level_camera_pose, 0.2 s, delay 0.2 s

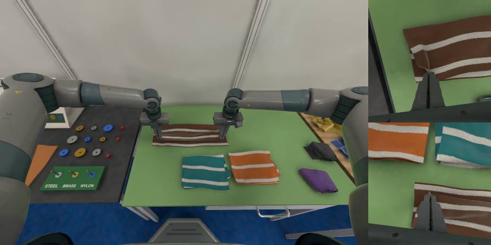R 207 612 445, 0 100 0, -100 0 -1, 3. L -138 613 444, 0 100 0, 100 0 0, 3. Base. Head 0 48. Camera 1465, 0 75 67, 100 0 0
R552653361500600500400500499003 L466653361500600500600500500003 B500500500 E500500

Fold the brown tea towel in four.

R552658356500600500400500499000 L466658356500600500600500500000
